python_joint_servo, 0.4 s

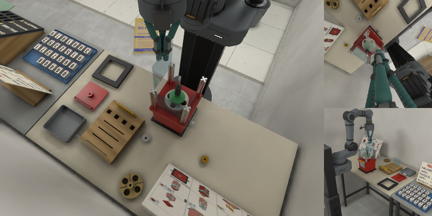R joints -5 4 -7 106 -29 96 -28, 459 17 363, 2 0 -100, -1 -100 0, 7. Torso joints 854. Base. Camera 755 191 754, -35 -21 -91, -50 86 -1
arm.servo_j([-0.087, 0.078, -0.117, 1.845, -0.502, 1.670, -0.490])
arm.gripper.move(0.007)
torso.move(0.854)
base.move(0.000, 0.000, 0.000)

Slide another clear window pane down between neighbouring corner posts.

arm.servo_j([-0.088, 0.080, -0.088, 1.853, -0.491, 1.644, -0.481])
arm.gripper.move(0.000)
